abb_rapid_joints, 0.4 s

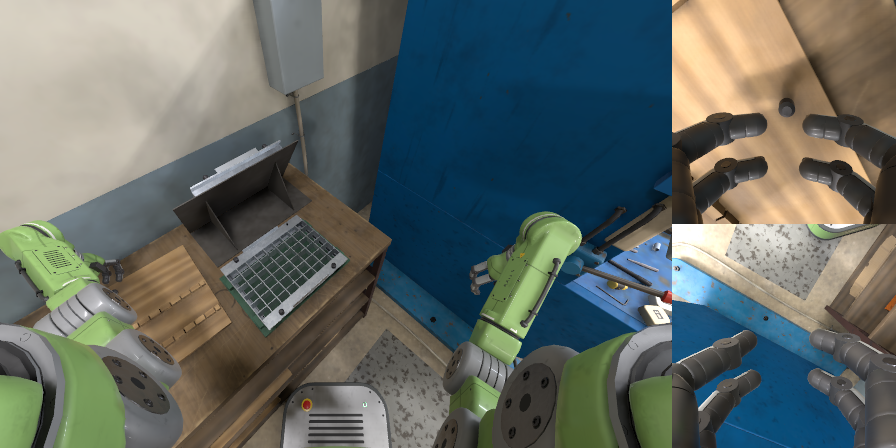R joints 35 -14 52 78 110 159 -2, 384 -410 108, 0 0 -100, 22 97 0, 40, tips 18 -28 146, 18 28 147, -18 28 147, -18 -28 147. L joints 54 35 25 31 144 111 -81, 403 664 48, 0 0 -100, 99 17 0, 24, tips 19 20 131, 18 -20 131, -18 -20 130, -18 20 130. Torso joints 799. Base. Head 0 53. Camera 98 11 778, 60 -1 -80, 0 -100 1
T_ROB_R: MoveAbsJ [35.4,-14.2,52.1,78.3,110.0,159.4,-2.5], vmax, fine, tool0;
T_ROB_R: g_MoveTo 40.0;
T_ROB_R: Set_thumb [18.4,-28.1,146.4];
T_ROB_R: Set_index [18.4,27.9,146.8];
T_ROB_R: Set_middle [-18.4,27.9,146.8];
T_ROB_R: Set_ring [-18.4,-27.9,146.8];
T_ROB_L: MoveAbsJ [54.5,35.0,24.9,30.8,143.8,110.6,-80.7], vmax, fine, tool0;
T_ROB_L: g_MoveTo 23.6;
T_ROB_L: Set_thumb [18.6,20.0,130.6];
T_ROB_L: Set_index [18.4,-19.7,130.6];
T_ROB_L: Set_middle [-18.4,-19.8,130.4];
T_ROB_L: Set_ring [-18.4,19.8,130.0];
Set_torso [798.5];
Set_base [0.0,0.0,0.0];
Set_head [0.0,53.5];

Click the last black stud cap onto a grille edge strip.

T_ROB_R: g_MoveTo 40.1;
T_ROB_R: Set_thumb [18.4,-28.3,146.4];
T_ROB_R: Set_index [18.4,28.2,146.8];
T_ROB_R: Set_middle [-18.4,28.2,146.8];
T_ROB_R: Set_ring [-18.4,-28.3,146.8];
T_ROB_L: MoveAbsJ [54.4,35.0,24.4,30.9,144.1,110.0,-80.3], vmax, fine, tool0;
T_ROB_L: g_MoveTo 23.5;
T_ROB_L: Set_thumb [18.6,19.9,130.6];
T_ROB_L: Set_index [18.4,-19.6,130.7];
T_ROB_L: Set_middle [-18.4,-20.4,130.5];
T_ROB_L: Set_ring [-18.4,20.5,130.1];
Set_base [-0.1,0.1,0.0];
